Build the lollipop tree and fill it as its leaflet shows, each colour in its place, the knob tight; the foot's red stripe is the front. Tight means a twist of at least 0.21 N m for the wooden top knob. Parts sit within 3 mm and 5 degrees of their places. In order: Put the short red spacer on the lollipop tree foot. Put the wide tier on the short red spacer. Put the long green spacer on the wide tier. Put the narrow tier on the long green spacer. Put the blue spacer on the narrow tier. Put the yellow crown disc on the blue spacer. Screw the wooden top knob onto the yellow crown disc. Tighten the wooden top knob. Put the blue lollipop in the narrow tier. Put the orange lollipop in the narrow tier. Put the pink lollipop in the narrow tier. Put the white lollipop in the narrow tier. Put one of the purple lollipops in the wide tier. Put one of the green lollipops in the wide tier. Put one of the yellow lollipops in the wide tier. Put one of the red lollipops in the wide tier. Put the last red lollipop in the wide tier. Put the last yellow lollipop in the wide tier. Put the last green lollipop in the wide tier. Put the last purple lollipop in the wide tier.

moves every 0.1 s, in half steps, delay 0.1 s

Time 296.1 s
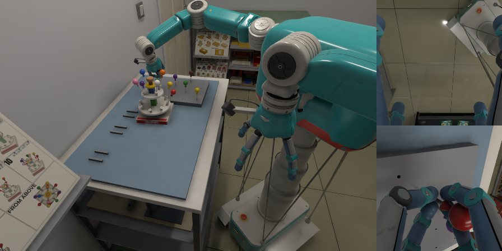C540 R454624511513586549583464542008t500489623i511500623m500511623r489500623e508554517 L537584331500600500449500586126t500573623i573500623m500427623r427500623e594540287

R501492502517500498500
hold
hold
hold
hold
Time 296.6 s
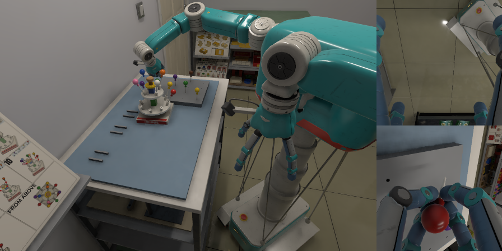C540 R454623511515579559582457537008t500489623i511500623m500511623r489500623e506555514 L537584331500600500449500586126t500573623i573500623m500427623r427500623e594540287

hold
hold
Rt500497500i504500500m500503500r497500500
hold
R503496501i503500500
hold
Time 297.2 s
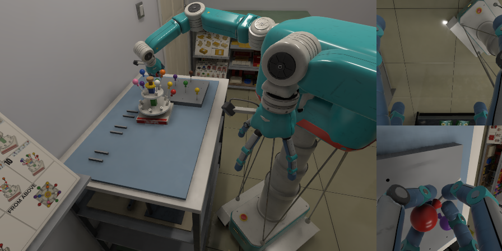C540 R454623511515580559582457537013t500487623i513500623m500513623r487500623e506555514 L537584331500600500449500586126t500573623i573500623m500427623r427500623e594540287

hold
hold
R501498502
hold
hold
hold
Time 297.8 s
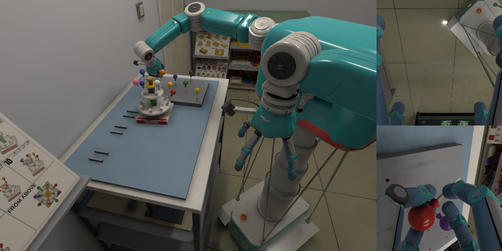C540 R454623511515580559582457537014t500486623i514500623m500514623r486500623e506555514 L537584331500600500449500586126t500573623i573500623m500427623r427500623e594540287

hold
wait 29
R502496499494500501500
R501496497486500503500
R503496496479500507500
R503496496476500506500
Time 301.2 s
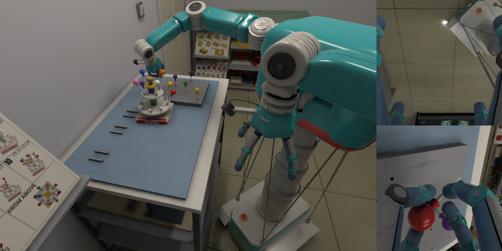C540 R454623511513584553583461540014t500486623i514500623m500514623r486500623e507555515 L537584331500600500449500586126t500573623i573500623m500427623r427500623e594540287

R500496496474500507500
R500498496474500507500
R502498495473500505500
R502496495473500505500
R500496496474500507500
